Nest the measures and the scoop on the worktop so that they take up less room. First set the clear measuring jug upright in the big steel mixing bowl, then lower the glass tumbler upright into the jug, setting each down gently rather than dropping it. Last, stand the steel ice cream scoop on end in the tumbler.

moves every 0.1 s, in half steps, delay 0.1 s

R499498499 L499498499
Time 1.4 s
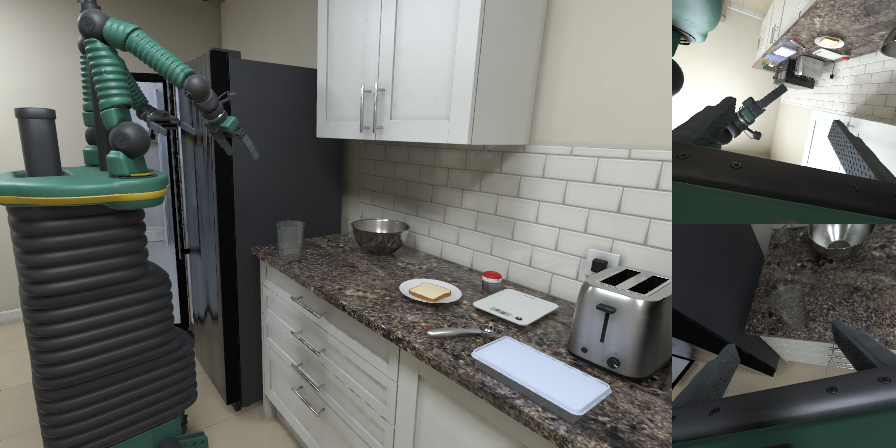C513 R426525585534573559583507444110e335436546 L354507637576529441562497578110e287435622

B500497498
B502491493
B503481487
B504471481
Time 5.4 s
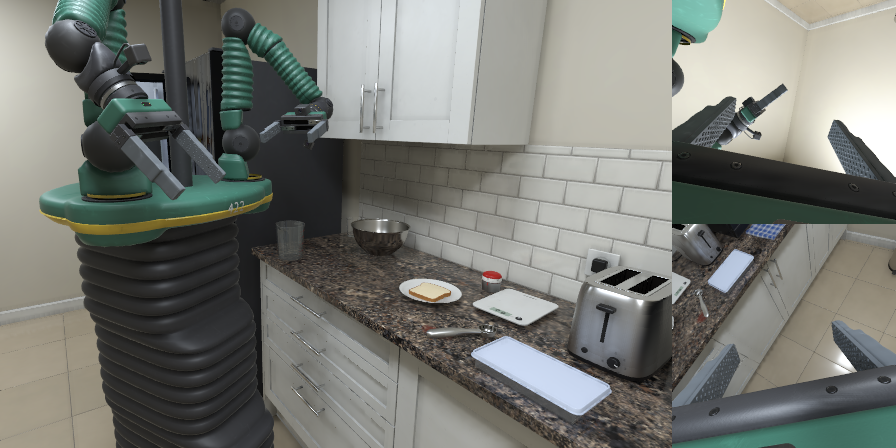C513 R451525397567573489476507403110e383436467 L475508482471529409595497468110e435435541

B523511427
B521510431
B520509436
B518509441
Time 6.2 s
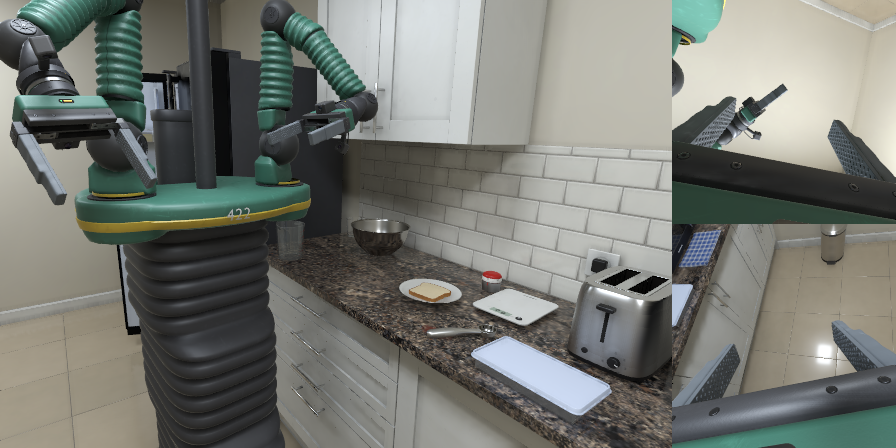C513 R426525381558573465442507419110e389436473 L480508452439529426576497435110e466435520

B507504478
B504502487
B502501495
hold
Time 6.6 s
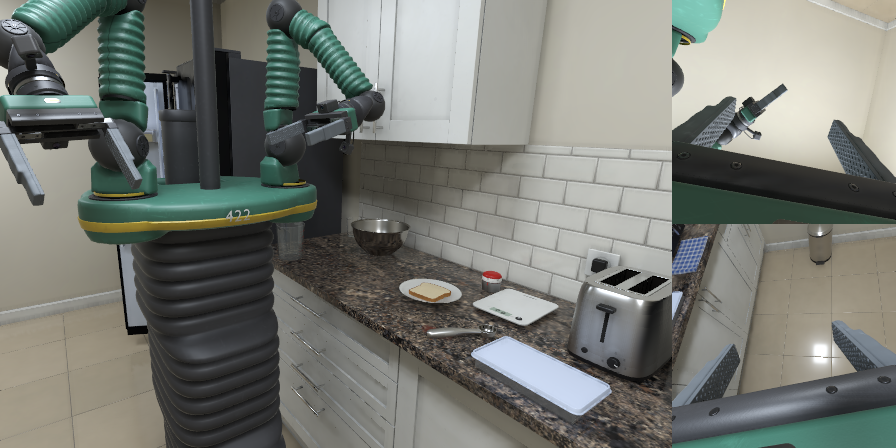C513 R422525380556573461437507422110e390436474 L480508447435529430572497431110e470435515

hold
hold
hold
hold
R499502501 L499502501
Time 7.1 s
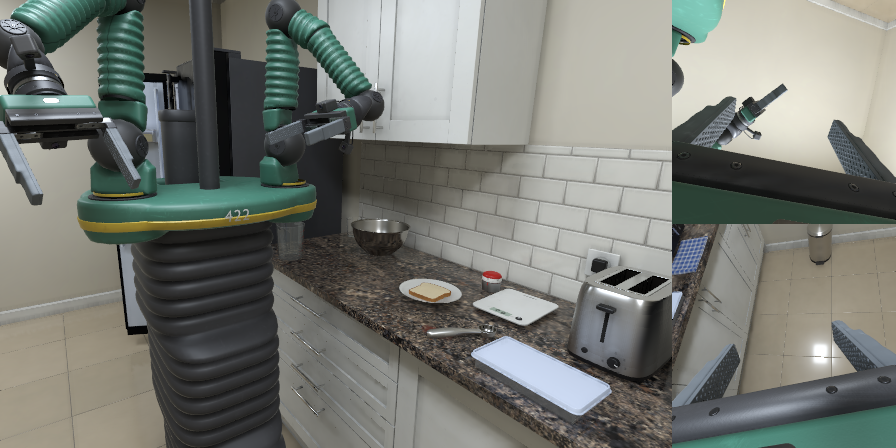C513 R422525380556573461437507422110e390436474 L480508447435529430573497431110e470435515

R499512501e500514500 L499512501e500514500
R499526501e501530501 L499526501e499530501
R499538501e500542500 L499538501e500542500
R499548501e498542496 L500548503e507542498
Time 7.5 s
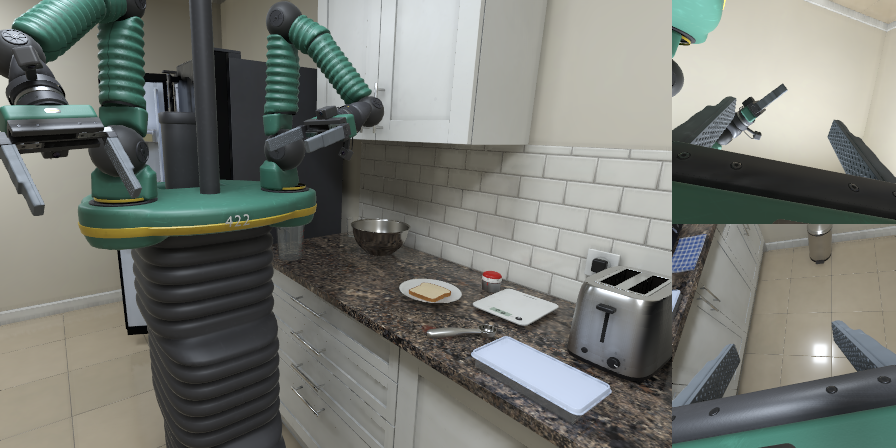C513 R421530380556573461437507422110e390441473 L479513447435529430572497431110e471440515

R500550503e498542493 L501550501e508542497
R501544501e500542497 L500544500e503542500
R500540500e500542500 L499540501e500542500
R499538501e500542500 L497538503e497542500
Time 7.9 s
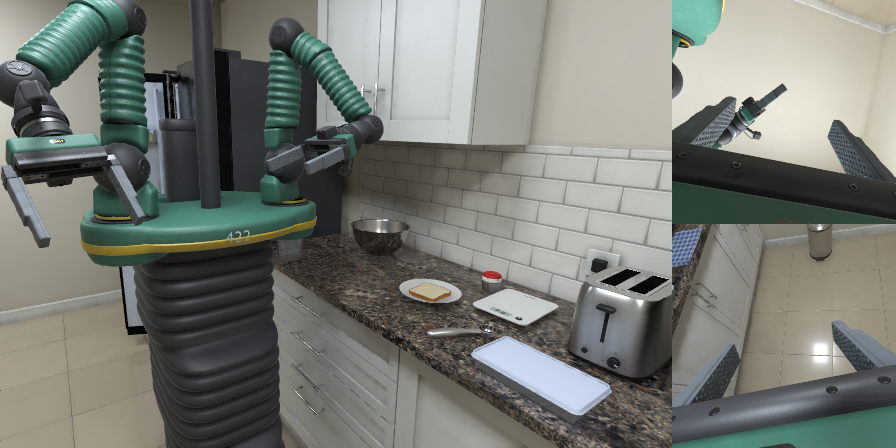C513 R422540380556573461437507422110e390448473 L480523447435529430573497431110e472447515

R497536503e500542503 L497536503e497542500
R497536503e500542503 L499538501e497542500
R499538501e500542500 L499540501e500542500
R500540500e500542500 L500540503e500542500
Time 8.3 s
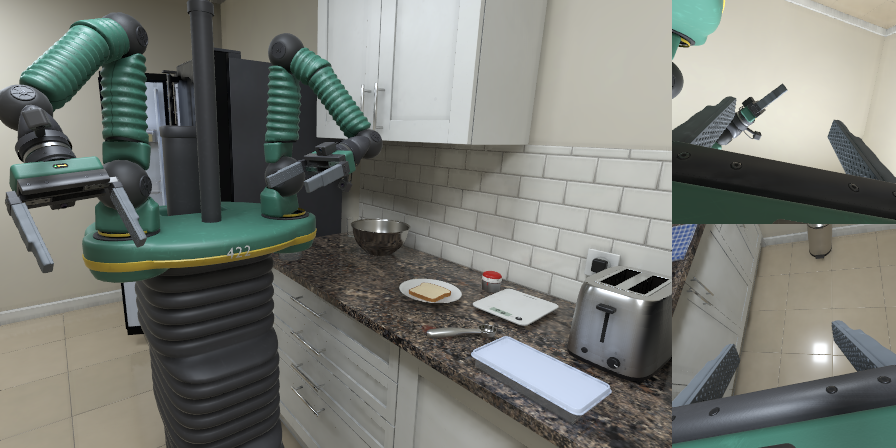C513 R421548380556573461437507422110e390457473 L480531447435529430573497431110e472456515

R500534500e500542503 L499532501e493542502
R499522501e502538510 L499520501e487536505
hold
hold
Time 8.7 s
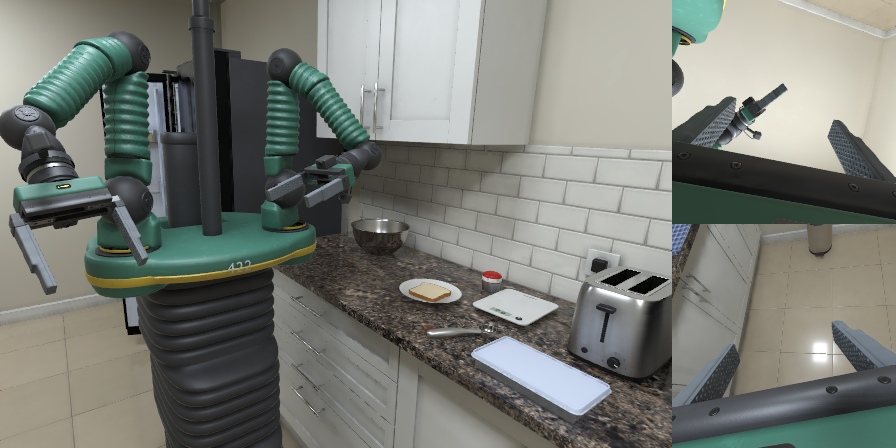C513 R422555380556573461437507423110e390466474 L480538447435529430572497431110e470465515

hold
hold
L500500500
L503500500
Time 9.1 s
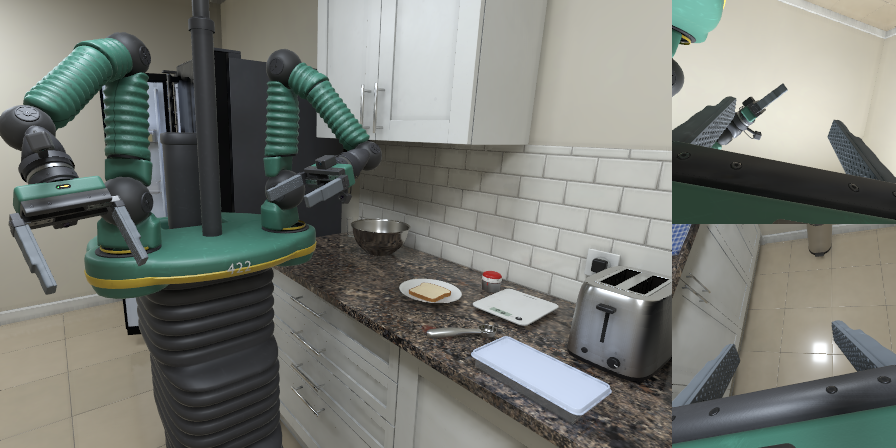C513 R422555380556573461437507422110e390466474 L480537447435529430573497431110e470465515

L514498500497496500500
L531498499493490502500
L552500497489484500500
L575504499486476500500
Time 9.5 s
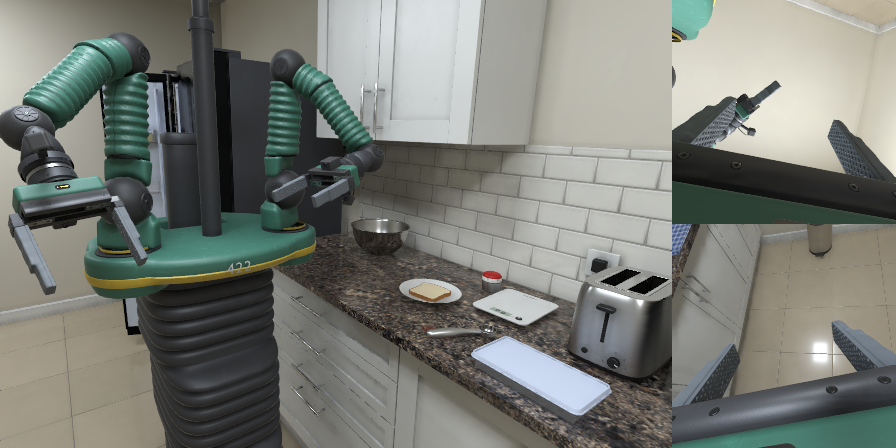C513 R421555380556573461437507422110e390466474 L486538447439525425577494436110e475465514

L598514504486470500500
L616526513487464496500
L632542525490458493500e580520487
L643562543494452489500e589526481
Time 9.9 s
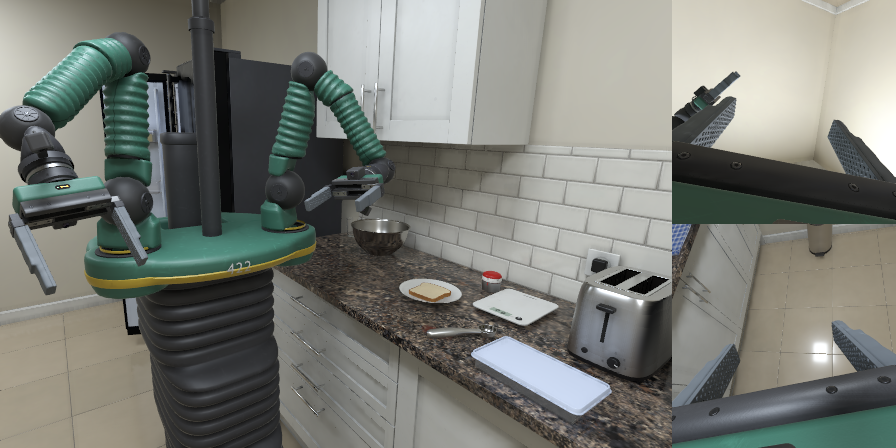C513 R422555380556573461437507422110e390466474 L506542448457519412588488455110e486466513

L649584566504448484500e594536484
L647604591512446481500e596544488
L637620620523446478500e597554487
L620634650535450475500e594562487
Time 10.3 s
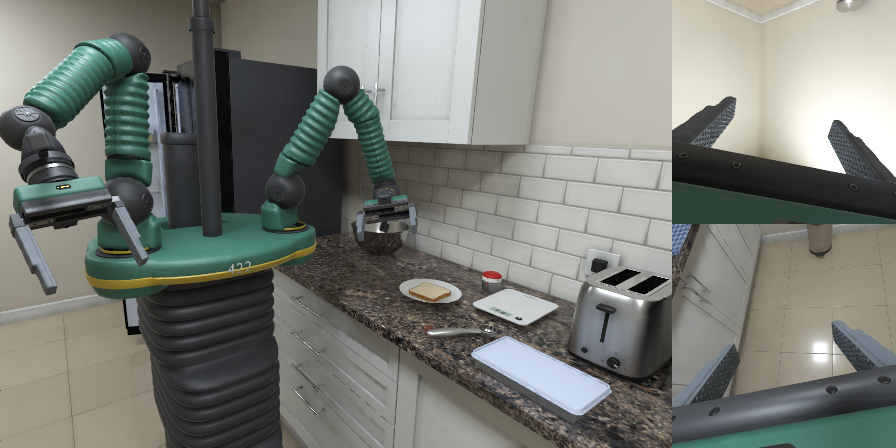C513 R422555380556573461437507422110e390466474 L537561464494525403597478489110e507474510

L595638676547456473500e590570488
L568634697558462473500e582578489
L541620711567472475500e573582489
L516602717574482479500e566586488
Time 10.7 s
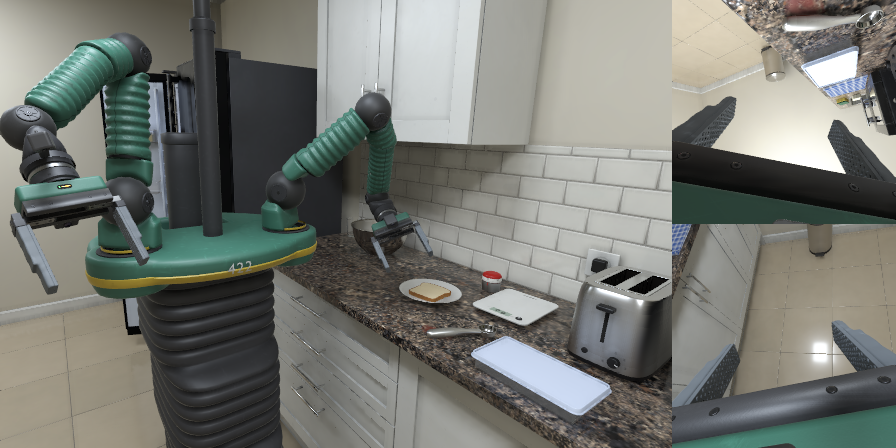C513 R422555380556573461437507422110e390466474 L556590502529554421591460506110e527490508

L497578717577492482500e558588488
L484550707577502487500e549588488
L478526693576510492500e539586490
L476504672572514496500e531580488
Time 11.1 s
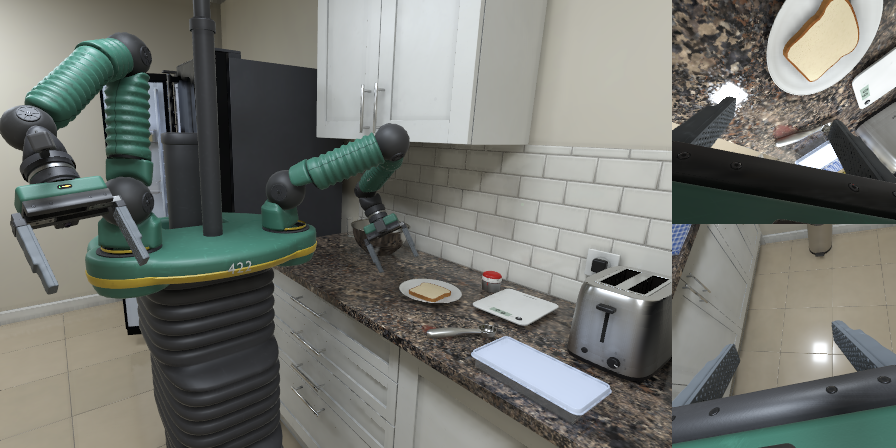C513 R422555380556573461437507422110e390466474 L555605551539585464586452480110e542513507

L477488648565518498500e525578488
L480476624557520501500e519570491
L485472598548518504500e512556493
L490474575538516503500e508544494
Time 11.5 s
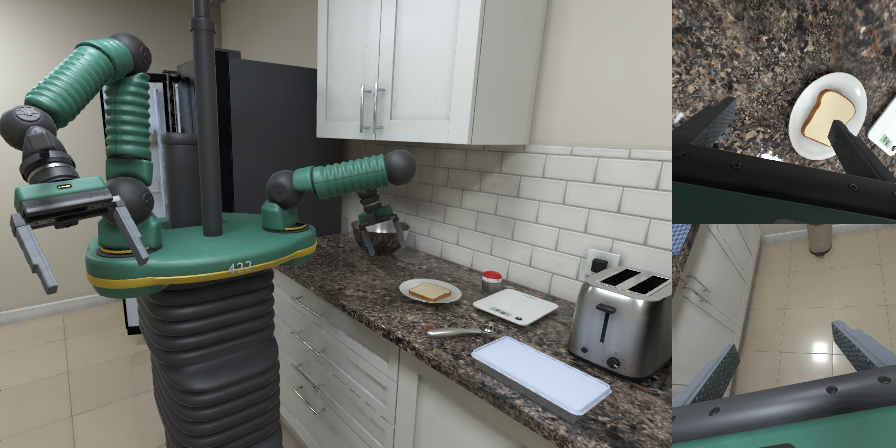C513 R422555380556573461437507422110e390466473 L551602578535594495581467451110e546527507

L495478553528512502500e505534494
L495484531517508502500e504522493
L496490513509504503500
hold
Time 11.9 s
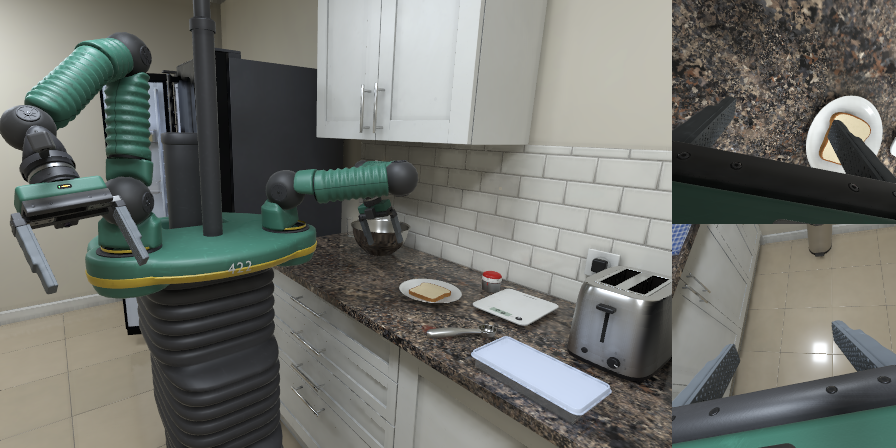C513 R422555380556573461437507422110e390466474 L551599586533594506578476442110e547532506

R497498500
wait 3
L497496500
L496494499
hold
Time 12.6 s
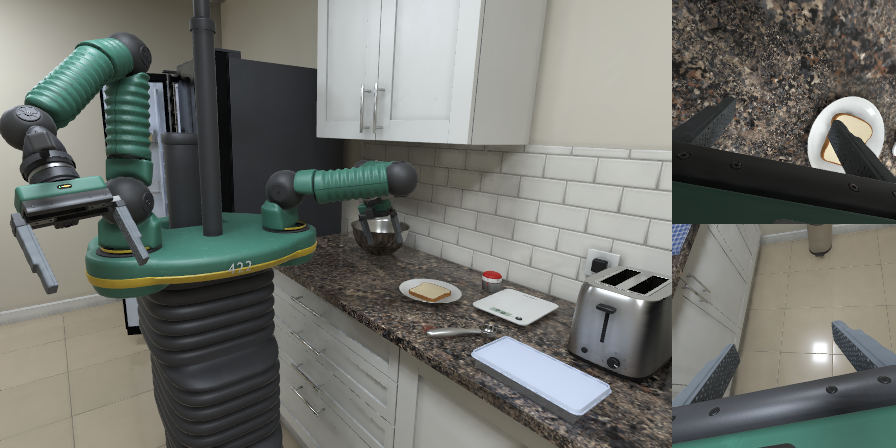C513 R422555380556573461437507422110e390466474 L551599586533594507578477442110e547532506

hold
hold
L481494512501494501488
L460490525506490503477
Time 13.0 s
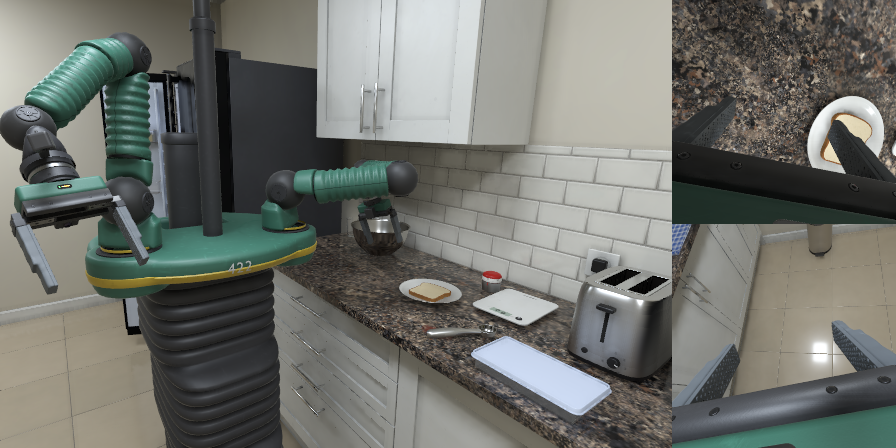C513 R422555380556573461437507422110e390466474 L550599586533594507578477442110e547532506

L440486537507484504500e502504527
L427484546507480507479e504508534
L415482552509476508500e503508541
L409480557510474507489e503504544
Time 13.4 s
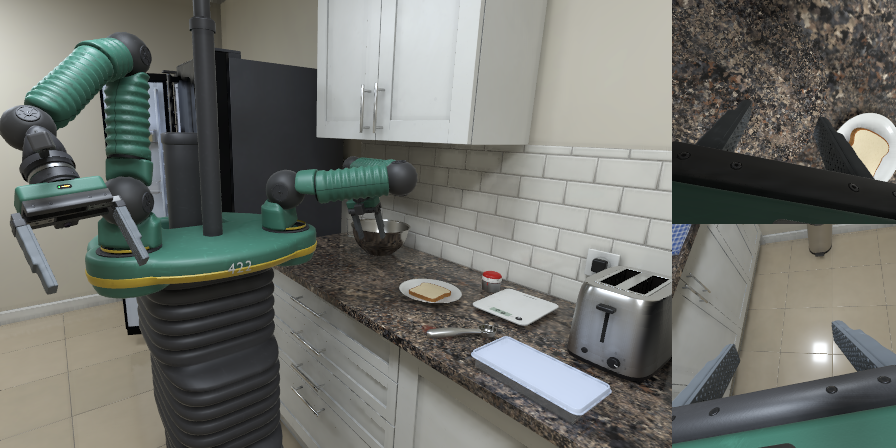C513 R422555380556573461437507422110e390466474 L537596594528595516586483451075e547532511

L406480560512474508500e499504554
L406480560510474510488e499506554
L404480558510474510500e496506557
L404480558510474510500e495504555
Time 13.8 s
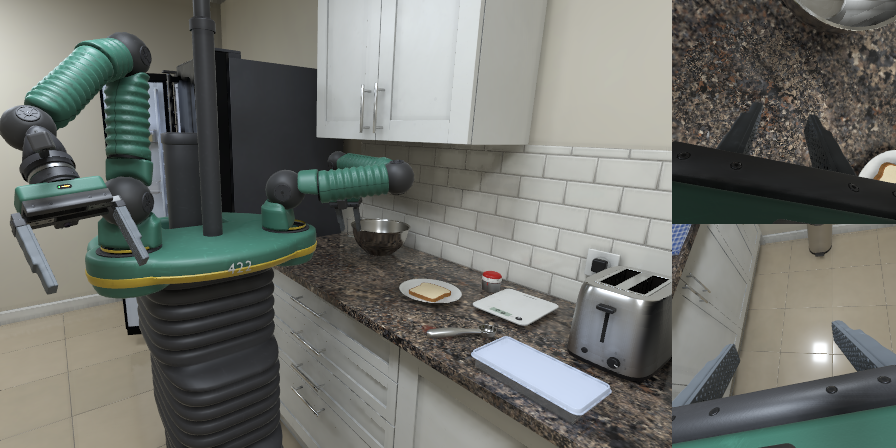C513 R422555380556573461437507422110e390466474 L518593607518595527594491468052e547533522

L404478558512474511500e491504557
L406478557512474508500e489508558
L411480554512474508500e485512560
L417482551510476510500e486508550
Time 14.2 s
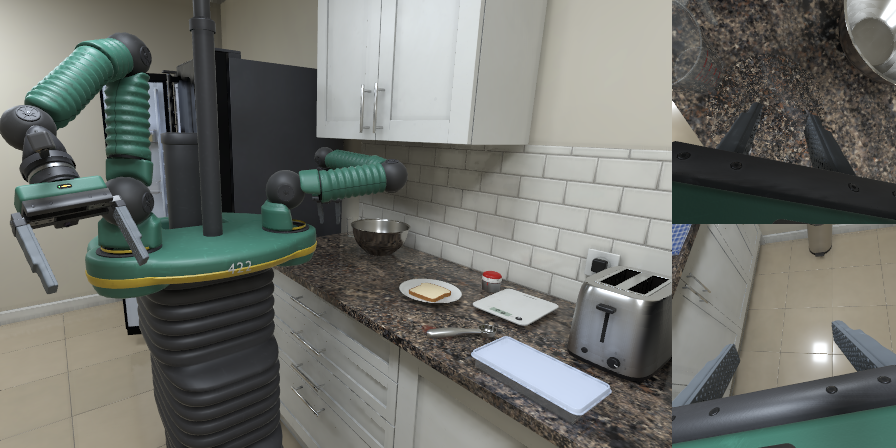C513 R422555380556573461437507422110e390466474 L498589619506593536599499486052e545533535

L425482545509480508500e486504544
L432484538509482505500e484508543
L442486533509484505500
L449488529506486505500
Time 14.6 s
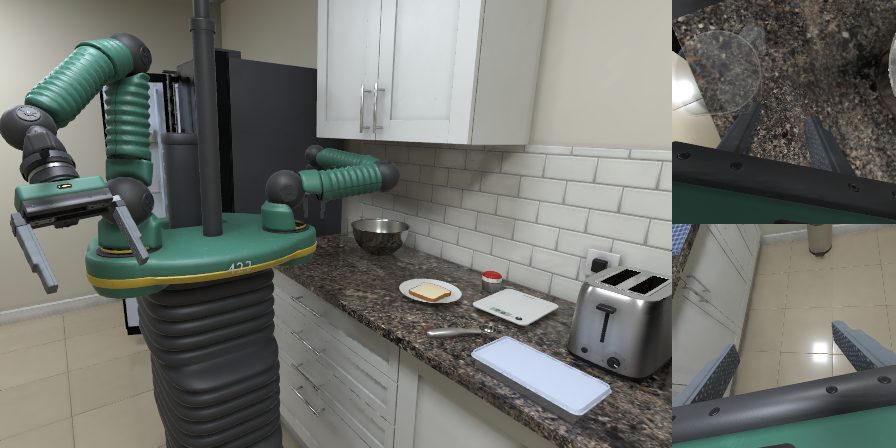C513 R422555380556573461437507422110e390466474 L483586629496591542600504501052e542535546

L458490521504488504500
L468490517504492504500
L482494511503496503500
hold
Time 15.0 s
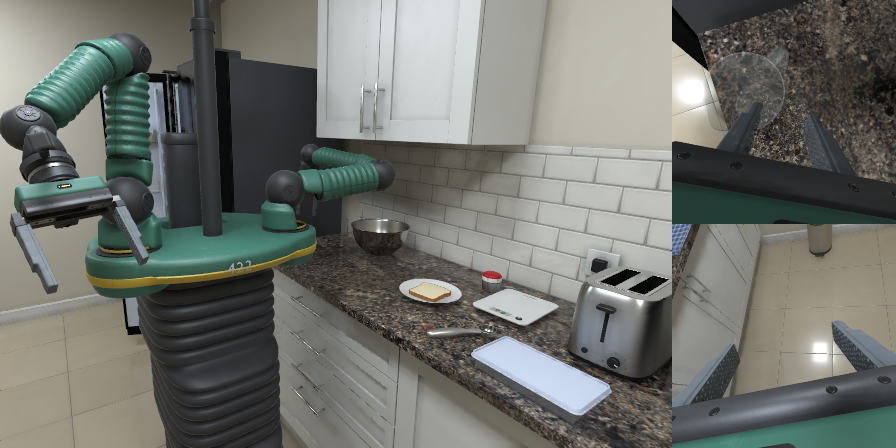C513 R422555380556573461437507422110e390466474 L475584634490589544599507508052e539535552

hold
L500496497
hold
hold
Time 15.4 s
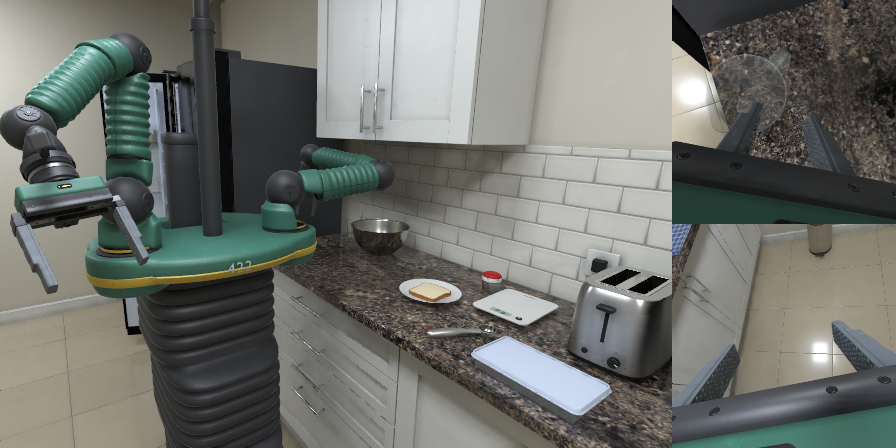C513 R422555380556573461437507422110e390466474 L475584634490589544599507508052e539535552

hold
L500498497
hold
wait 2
L495516509501498499493e496518510
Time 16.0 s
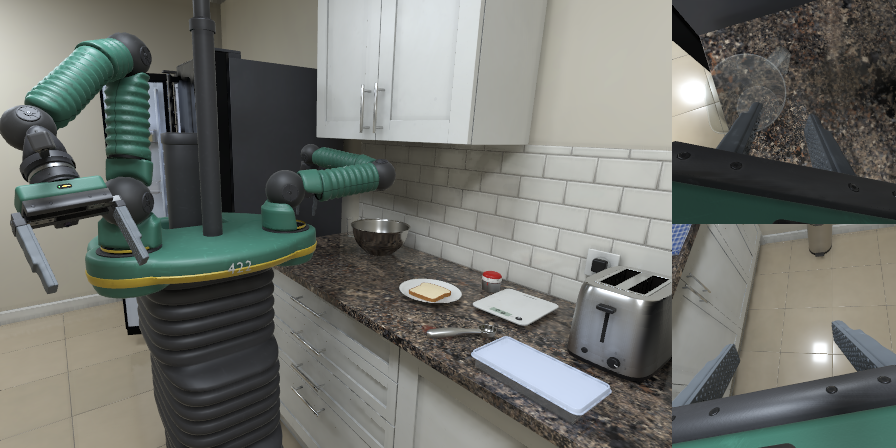C513 R422555380556573461437507422110e390466474 L475584633490589544599507508052e539535552

L492536520
L490550529500500500493
L490554531500502500497
L491550527e489528520
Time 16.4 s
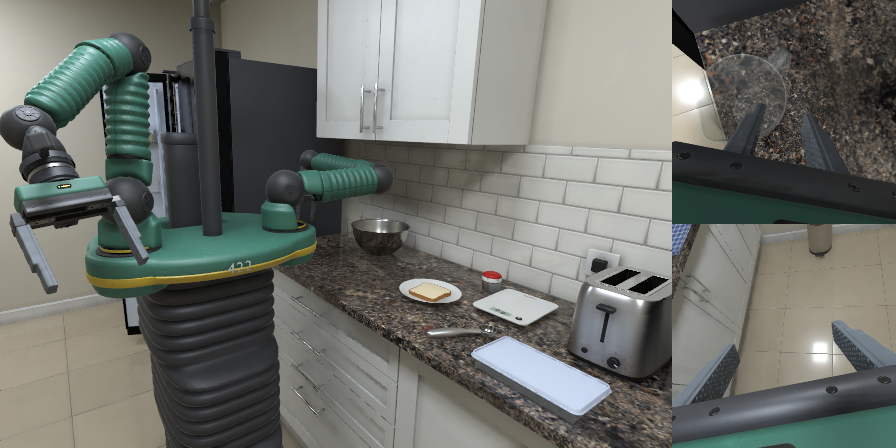C513 R422555380556573461437507422110e390466474 L474593638490589544599507509042e537540556

L492540520e493528516
L495530514e493524510
L496518510e496512507
Re500496500 L496508504
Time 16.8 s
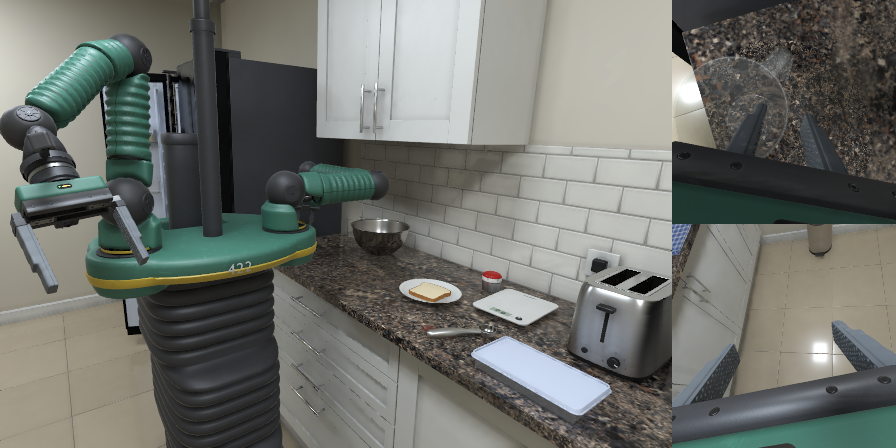C513 R422555380556573461437507422110e390467474 L473601642490589544599507508042e536544558

hold
hold
L500498497500500500493
hold
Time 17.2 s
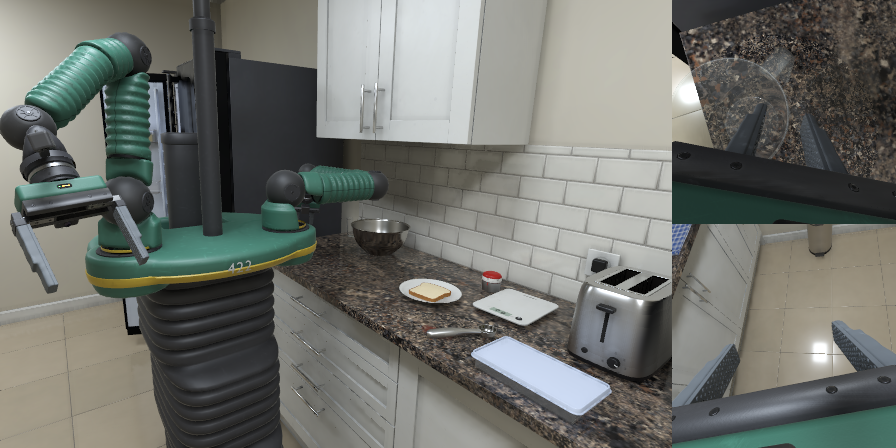C513 R422555380556573461437507422110e390466474 L472602643490589545599507508042e535544559

L499496499500500500493
L499496499500500500493
hold
L499498499500500500493
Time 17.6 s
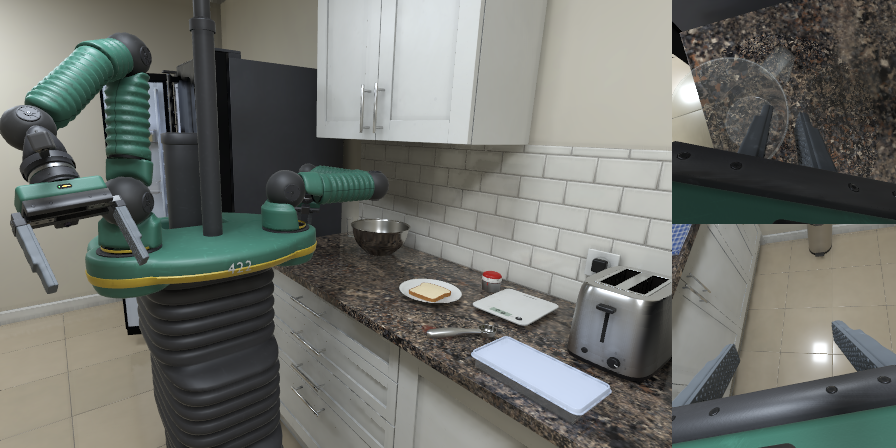C513 R422555380556573461437507422110e390466474 L472602643490589544599507509028e535544559

hold
L499496499500500500493
L499496499
L499496499500500500495
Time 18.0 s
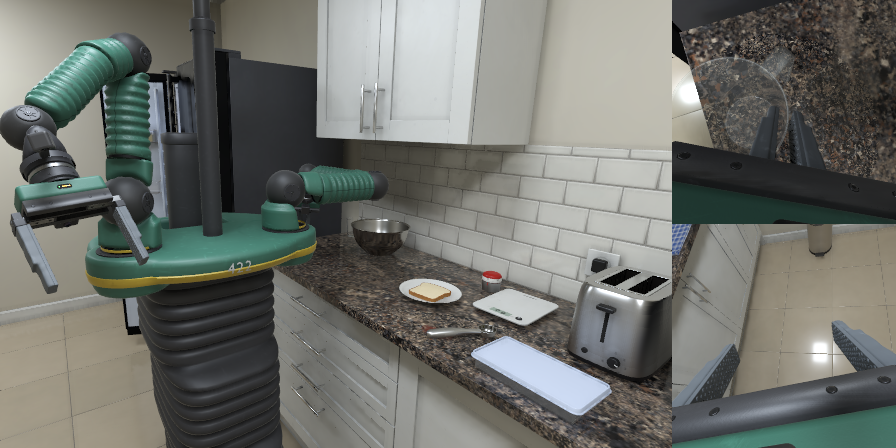C513 R422555380556573461437507422110e390466474 L472602643490589544599507509014e535544559

hold
L499498499500500500497
hold
hold
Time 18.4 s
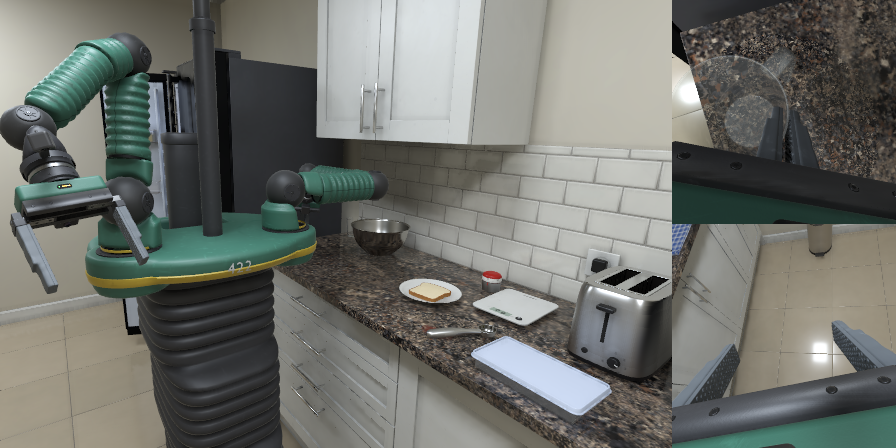C513 R422555380556573461437507422110e390466474 L472602643490589544599507508006e535544559

hold
hold
L499478499
L499456499e500486500
L501434499e500478500
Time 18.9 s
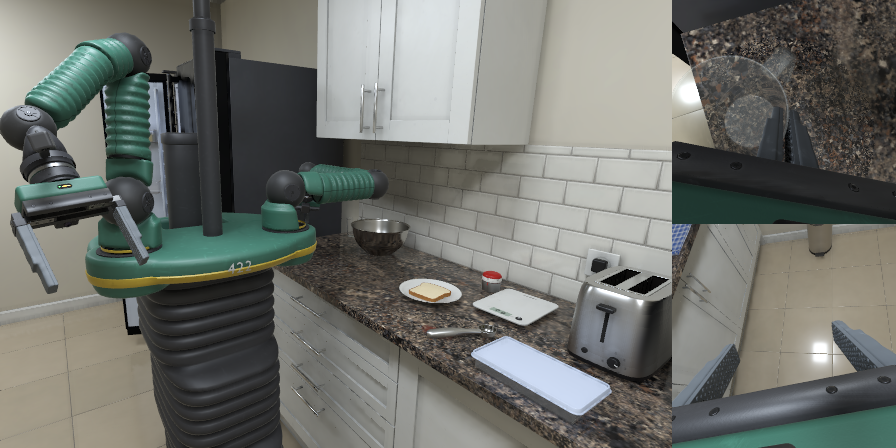C513 R422555380556573461437507422110e390466474 L473598643490589544599507508006e535542559

Re500500500 L506420500503502500500e500466497
L520414502503510500500e501456493
L538416503503518500500e502458489
L561420508503528500500e506460481
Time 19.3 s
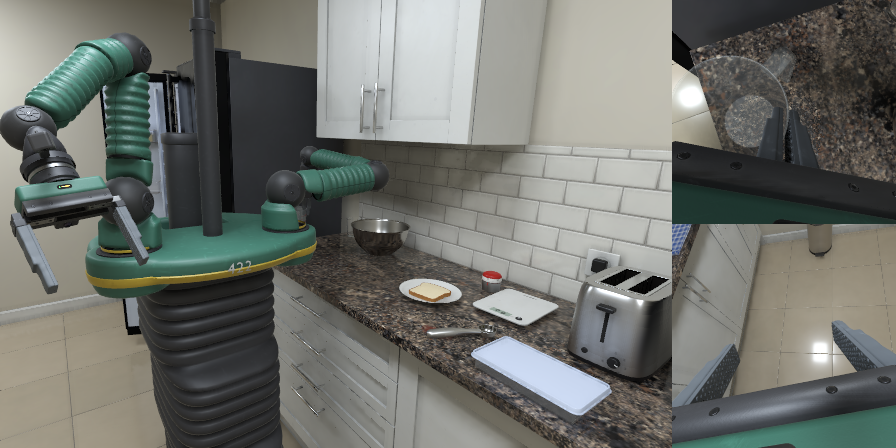C513 R422555380556573461437507422110e390466474 L476584644492589545600507504006e535536558

L577428509504534498500e506462479
L585440511506538497500e508468477
L585448511507538496500e506470479
L587456510508538497500e505474480
